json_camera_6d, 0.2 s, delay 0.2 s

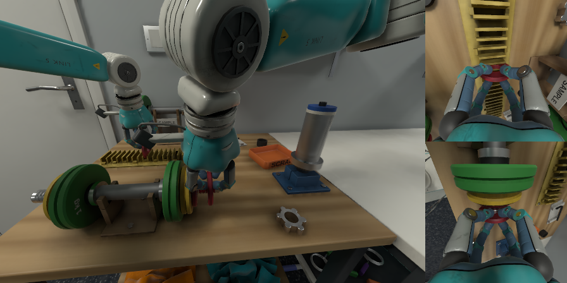R -5 70 264, -2 73 69, 65 -52 56, 15, tips 0 -14 122, 14 0 123, 0 14 123, -14 0 123. L -220 3 459, -2 78 62, -76 -42 50, 24, tips 0 18 123, 18 0 124, 0 -19 123, -19 0 123. Base. Head -14 24. Camera 254, 0 -91 -40
{"right": {"position": [-0.005, 0.070, 0.264], "rotation": [-0.761, -0.457, 0.462, 0.649, -0.516, 0.560], "gripper": 0.015, "thumb": [0.000, -0.014, 0.122], "index": [0.014, 0.000, 0.123], "middle": [0.000, 0.014, 0.123], "ring": [-0.014, 0.000, 0.123]}, "left": {"position": [-0.220, 0.003, 0.459], "rotation": [-0.647, 0.461, -0.607, -0.762, -0.417, 0.496], "gripper": 0.024, "thumb": [0.000, 0.018, 0.123], "index": [0.018, 0.000, 0.124], "middle": [0.000, -0.019, 0.123], "ring": [-0.019, 0.000, 0.123]}, "base": [0.000, 0.000, 0.000], "head": [-0.248, 0.415]}

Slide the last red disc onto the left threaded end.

{"right": {"position": [-0.004, 0.065, 0.259], "rotation": [-0.761, -0.456, 0.461, 0.649, -0.516, 0.560], "gripper": 0.047, "thumb": [0.000, -0.030, 0.123], "index": [0.031, 0.000, 0.123], "middle": [0.000, 0.031, 0.123], "ring": [-0.030, 0.000, 0.123]}, "left": {"position": [-0.220, 0.003, 0.459], "rotation": [-0.647, 0.460, -0.607, -0.762, -0.417, 0.496], "gripper": 0.000, "thumb": [0.000, 0.006, 0.119], "index": [0.000, 0.000, 0.117], "middle": [0.000, -0.002, 0.117], "ring": [-0.003, 0.000, 0.117]}, "base": [0.000, 0.000, 0.000], "head": [-0.247, 0.415]}
